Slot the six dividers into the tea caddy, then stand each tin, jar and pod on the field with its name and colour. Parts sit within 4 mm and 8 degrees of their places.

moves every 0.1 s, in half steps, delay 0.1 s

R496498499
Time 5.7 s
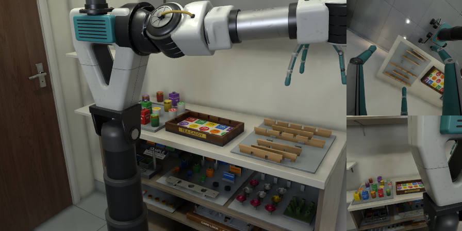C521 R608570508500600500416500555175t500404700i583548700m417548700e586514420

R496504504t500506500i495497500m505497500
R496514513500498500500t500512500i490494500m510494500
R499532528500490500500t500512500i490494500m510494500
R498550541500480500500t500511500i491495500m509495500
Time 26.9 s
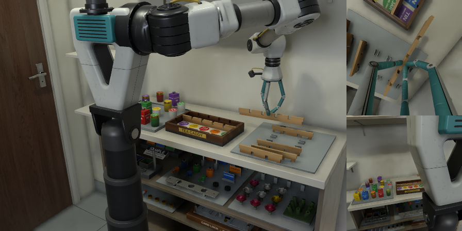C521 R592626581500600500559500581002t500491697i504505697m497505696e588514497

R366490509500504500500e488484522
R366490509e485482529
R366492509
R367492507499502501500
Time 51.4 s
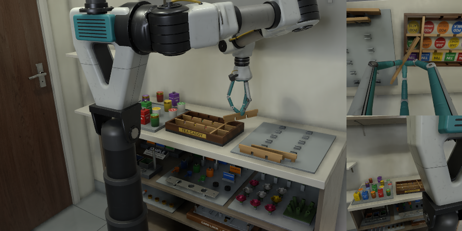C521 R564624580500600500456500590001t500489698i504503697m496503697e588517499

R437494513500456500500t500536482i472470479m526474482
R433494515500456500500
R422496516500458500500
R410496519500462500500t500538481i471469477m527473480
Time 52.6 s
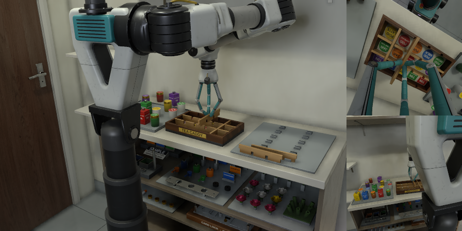C521 R534628587500600500421500562001t500489698i504503697m496503697e579520515

hold
Ri472467477m526472481
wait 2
Ri473466478m525472482
hold
R499498499
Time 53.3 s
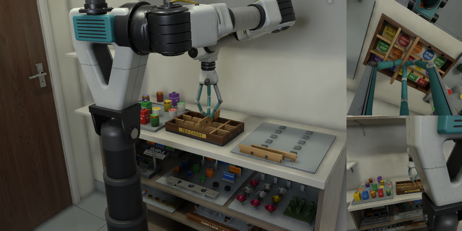C521 R534629587500600500421500562001t500488698i504502697m496502697e579520515

hold
Ri473467478m524472481
R496500499
R496502499500502503500
R497506500502502504500t500540479i474468478m523471481
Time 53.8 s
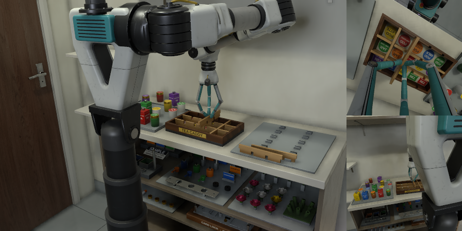C521 R534630587500600500422500562001t500488698i504502697m496502697e579521515

R499510499502502504500
R499512499
R499512499t500539481i460477472m539478473
R497512500
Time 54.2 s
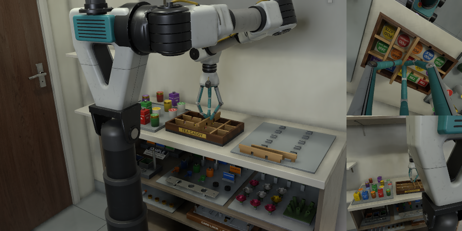C521 R534632587498600501422498563001t500488697i503503697m496503696e579523515

R496512499
R496512499t500537482
R496512499
R497514500
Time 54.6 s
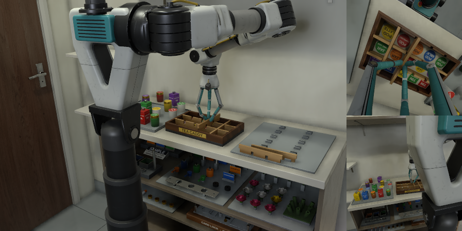C521 R534634587498600501422498563001t500490697i503504697m496504696e579524515

R497512500
R497512500
R497512500
R499514499
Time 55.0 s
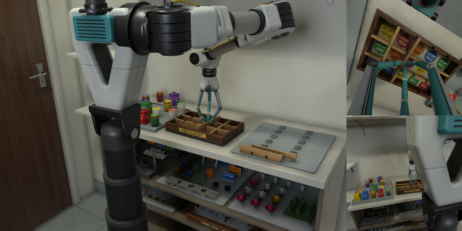C521 R534636587498600501422498563001t500490697i503504697m496504696e579525515

R499518499m538476474
R496520499
R496516499
R497498500
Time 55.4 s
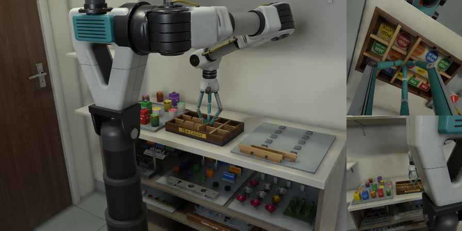C521 R534638587498600501422498563001t500490697i503504697m496504696e579527516

hold
Rt500536483
hold
hold
hold
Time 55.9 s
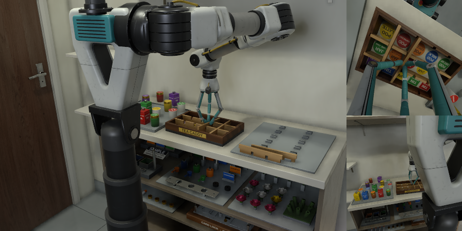C521 R534638587498600501422498563001t500490697i503504697m496504696e579526515

R496498499
R496494499503498500500
R494490497504498498500
R496486496505498497500
R496488496507496495500
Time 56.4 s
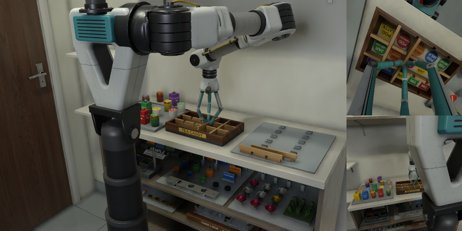C521 R534637587498600502421497562001t500490697i503504697m496504697e579526514

R494492497507496495500
R496500499
R497506500
R497510500
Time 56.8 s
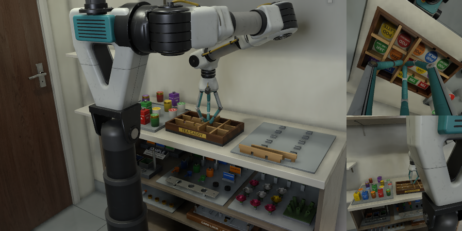C521 R534636587500600505420497560001t500490697i503504697m496504697e580526514

R497512500
R496514499
R496516499
R496516499
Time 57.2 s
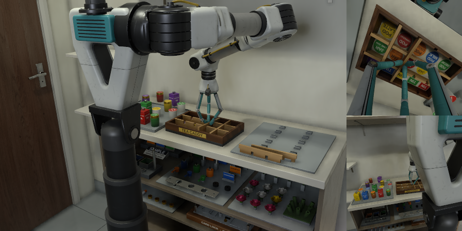C521 R534639587500600505420497560001t500490697i503504697m496504696e580527514

R497516500
R497512500
hold
R497498500
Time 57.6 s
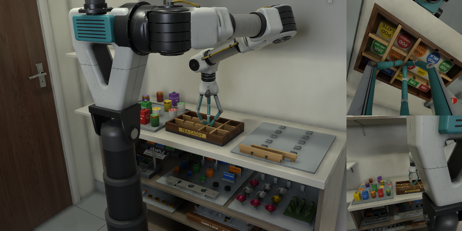C521 R534639587500600506420497560001t500490697i503504697m496504696e580528514

hold
hold
hold
hold
hold
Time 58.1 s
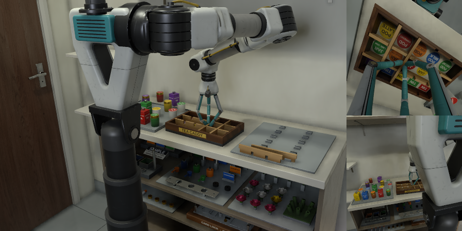C521 R534639587500600505420497560001t500490697i503504697m496504696e580528514

R497500500
R497504500
R497506500
R497508500
R497512500
R497514500
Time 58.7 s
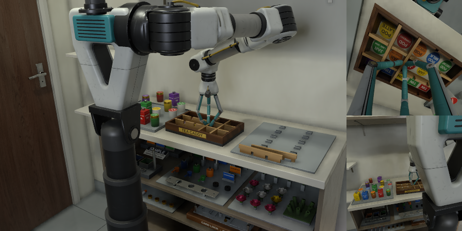C521 R534639587500600506420497560001t500490697i503504697m496504696e580528514

R497516500
hold
hold
R497506500
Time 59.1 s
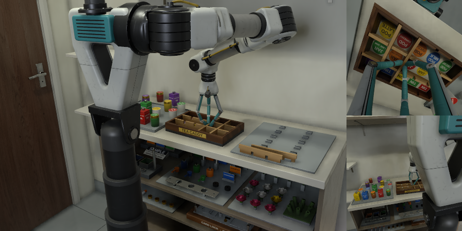C521 R534640587500600506420497560001t500490697i503504697m496504696e580528514

R497498500t500528488i469480481m530481482
Rt500510497i489493495m511493495
R497498500t500499500i501500500m500500501
Rt500499500i501500500m499500500
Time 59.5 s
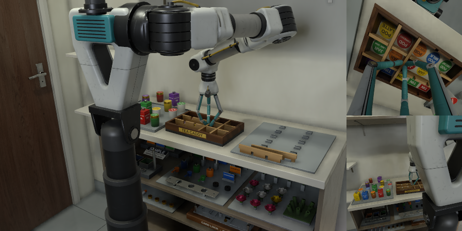C521 R534639587500600505420497560003t500489697i503504697m496504697e580528514

Rt500499500i501500500m499500500
hold
R497496500t500500499m500500499
R496486499
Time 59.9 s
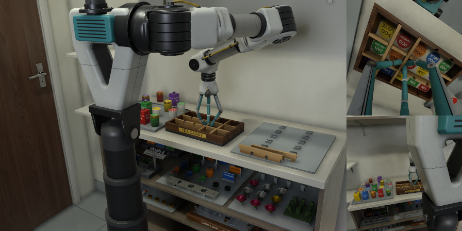C521 R534639587500600505420497560007t500486697i505505698m494505697e580528514

R497474500t500501499
R497456500
R499444499t500496503i502499502m496500503
R499448499496502499500t500498503i501498502m498499503
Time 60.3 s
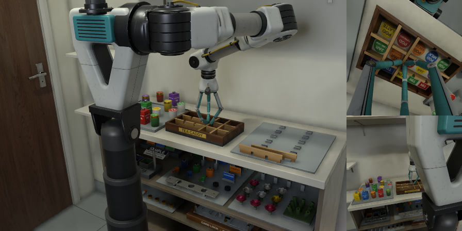C521 R534634588500600506420497560007t500487696i506505697m494505697e581525513

R501458499493502499500i499498501
R500480500490502499500t500504500i497498500m503498500
R499498499492502500500t500504500i496498500m504498500e494492513
R499512499t500504500m504498500
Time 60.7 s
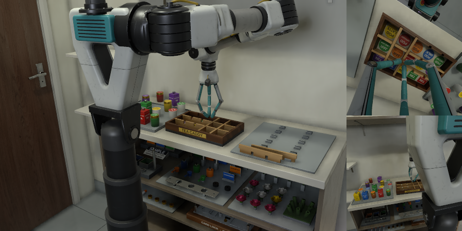C521 R535628587500600502421499561006t500486699i505503699m493504699e580522514

R499516499t500504500m504498500
R499516499t500504500i498499500m504498500
R499510499t500504500
Rt500504500
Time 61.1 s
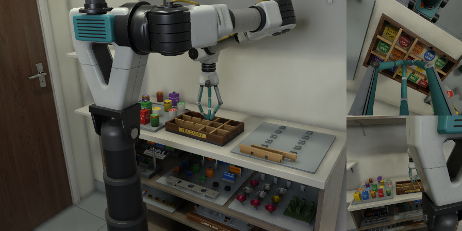C521 R535631587500600500421500562001t500491699i505502700m494503701e579523515

Rt500505500
Rt500505500
Rt500504498i493496497m508496497
Rt500505497i491495496m509495496
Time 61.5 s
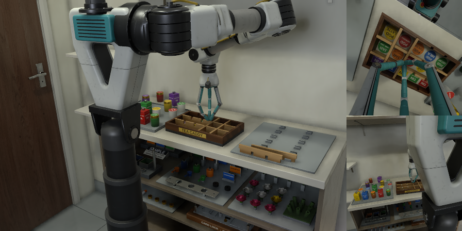C521 R535632587500600500421500562000t500494700i505502700m495503700e579523515

Rt500505498
Ri492496497
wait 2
R497500500
R497504500m507495497
R497508497i493496497
R497510497
R497512497
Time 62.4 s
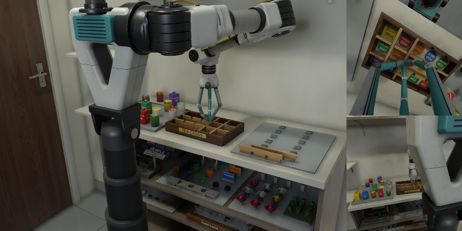C521 R535633587500600500421500562000t500494700i505502700m495502700e579524515

R497512500
R497512500t500504498
R497512500
R499512499
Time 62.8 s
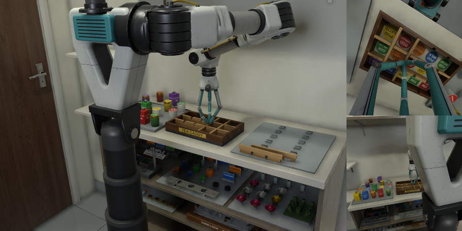C521 R535636587500600500421500562000t500493699i505502700m495502700e579525515

R499512499
R499516499
R500522497
R500526497i493497498m506497498
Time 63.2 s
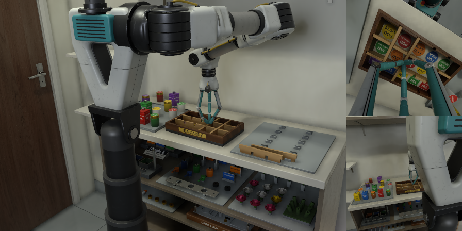C521 R535636587500600501421500562000t500492699i505500699m496501699e579526515

R501530496
R501534496497500500500
R499500501500500500500t500512496i485494495m513494495
Rt500527488i467484483m531484483
